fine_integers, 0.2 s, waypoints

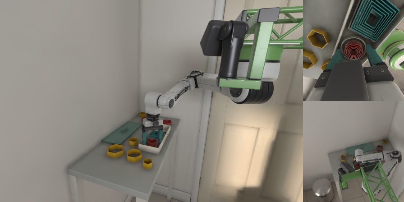R 717 -34 34, 0 0 -100, -80 -60 0, 76. Camera 509 640 434, 30 -92 -25, -95 -32 4
71720,-3445,3441,-28123,13973,-57,7603

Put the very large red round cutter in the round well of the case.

71730,-3986,5567,-28097,13956,-94,7603
